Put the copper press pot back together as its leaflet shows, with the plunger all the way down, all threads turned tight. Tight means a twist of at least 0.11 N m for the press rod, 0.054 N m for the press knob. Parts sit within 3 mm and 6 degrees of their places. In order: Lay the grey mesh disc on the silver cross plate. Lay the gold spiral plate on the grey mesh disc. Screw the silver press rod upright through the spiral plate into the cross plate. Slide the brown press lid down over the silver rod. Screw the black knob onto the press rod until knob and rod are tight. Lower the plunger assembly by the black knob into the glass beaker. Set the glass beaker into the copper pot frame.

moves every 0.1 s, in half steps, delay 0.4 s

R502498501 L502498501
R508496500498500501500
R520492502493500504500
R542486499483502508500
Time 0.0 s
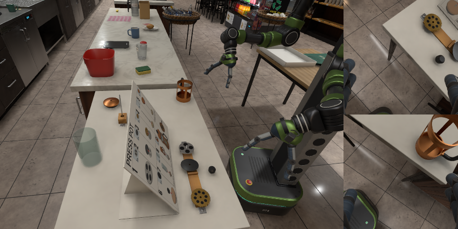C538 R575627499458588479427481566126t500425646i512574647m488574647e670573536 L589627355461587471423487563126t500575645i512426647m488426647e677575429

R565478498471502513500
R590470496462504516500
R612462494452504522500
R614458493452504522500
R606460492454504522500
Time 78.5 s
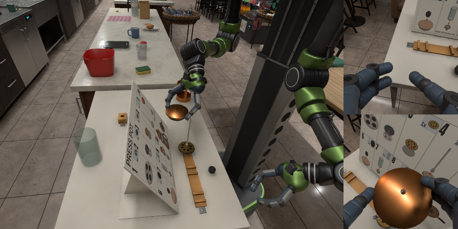C538 R515607394453571448421492561072t500454646i512537646m488550646e578575503 L579639332421557479475500597024t500521646i512480647m488480646e626575406

R544500498
R563502497
R568504496498500501500
R555512497
R534518499
R515524500
R506524502
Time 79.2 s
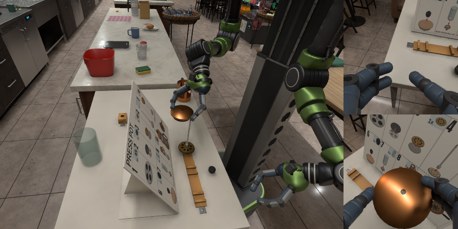C538 R521608394453571448421491560072t500454646i512537646m488550646e579574506 L578639332421557479475500597024t500521646i512480647m488480646e626575406

R501524502
R501524502
R501526502
R501536502
R501550502
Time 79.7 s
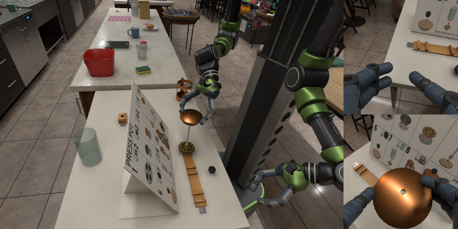C538 R528612393452570447421491560072t500454646i512537646m488550646e580574510 L579639332421557479475500597024t500521646i512480647m488480646e626575406

R501562502
R501572502
R501580502
R501582502
R501578502
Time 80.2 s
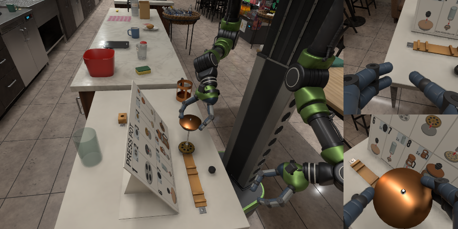C538 R528620393452570447421491560072t500454646i512537646m488550646e580574510 L579639332421557479475500597024t500521646i512480647m488480646e626575406

R501572502
R501560502
R501546502
R501530502
R501516502
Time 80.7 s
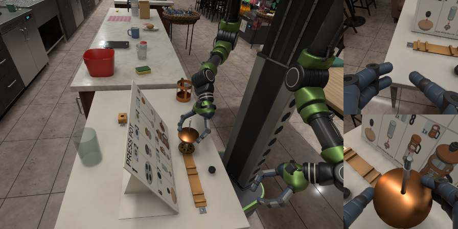C538 R528637393452570447421491560072t500454646i512537646m488550646e579574507 L579639332421557479475500597024t500521646i512480647m488480646e626575406

R501508502
hold
hold
hold
hold
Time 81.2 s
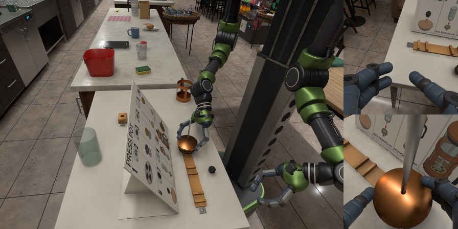C538 R528647393452570447421491560072t500454646i512537646m488550646e578575505 L579639332421557479475500597024t500521646i512480647m488480646e626575406

Rt500506500m500490500
Rt500502500m500497500
Rt500499500i500501500m500501500
Rt500498500i500503500m500502500
Rt500497500i500504500m500503500
Rt500496500i500505500m500504500
Rt500488500i500519500m500511500
Ri500519500
Rm500505500
Rm500499500
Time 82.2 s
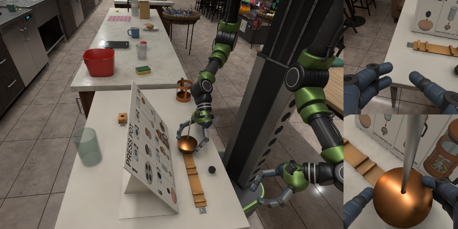C538 R528648393452570447421491560077t500451646i512540646m488553646e578575505 L579639332421557479475500597024t500521646i512480647m488480646e626575406

Rm500497500
hold
hold
R505494505t500508500i500491500m500492500
R509488511t500512500i500488500m500488500
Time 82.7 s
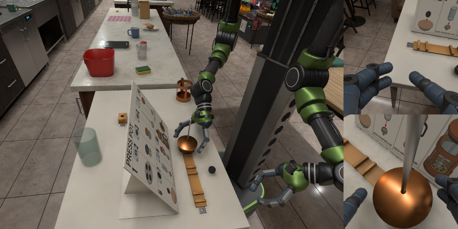C538 R528648393452570447421491560102t500440646i512559646m488560647e578575504 L579639332421557479475500597024t500521646i512480647m488480646e626575406

R519478520i500488500m500488500
R526470526t500511500i500488500m500488500
R535462531502500499500t500512500i500488500m500501500
R542458526505500495500t500512500i500488500
R552462506511500489500t500512500i500488500
R560472478522502479500i500493500m500499500
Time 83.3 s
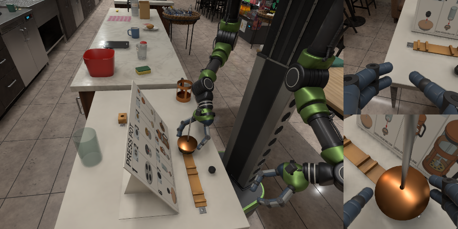C538 R530645395452570447421491560080t500451646i512548646m488549646e579574507 L578639332421557479475500597024t500521646i512480647m488480646e626575406

R569482440533502470500t500503499i500498500m500493500
R572492414542504460500t500503500i500497500m500497500
R563506395548504455500t500504500i500495500m500490500
R546516388551504452500m500488500
R524524392548502455500i500497500m500488500
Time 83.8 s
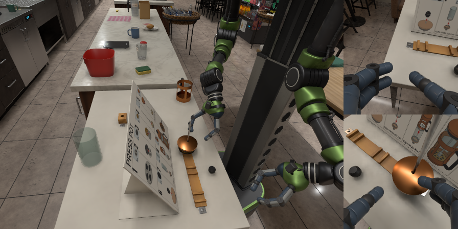C538 R542638396459579454420493560057t500467646i512533647m488550647e580573513 L579639332421557479475500597024t500521646i512480647m488480646e626575406

R504526405540502459500m500488500
R493522429530502469500t500503500i500498500m500499500
R490516454521502479500t500507498i500494499m500498499
R495508480t500500499i500499500m500499500
R497502495504500495500t500498500i500501500m500495500
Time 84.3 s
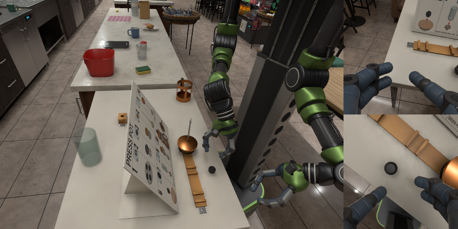C538 R553643372490599491420498560043t500471646i512528647m488534647e566571470 L579639331421557479475500597024t500521646i512480647m488480646e626575406

hold
hold
hold
Ri500501500
hold
